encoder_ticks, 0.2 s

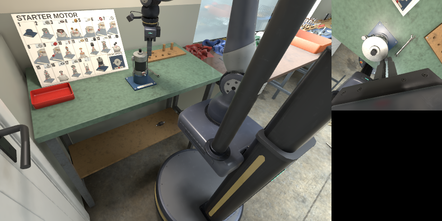R joints -24 23 89 0 68 -41, 443 169 1004, 0 0 -100, 91 -42 0, 9. Torso joints 481. Base. Camera -227 519 1353, 59 -43 -69, -51 -85 9
1778,2315,3057,2048,2818,1580,9,481,0,0,2048

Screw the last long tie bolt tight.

1781,2320,3051,2049,2820,1309,24,481,0,0,2048
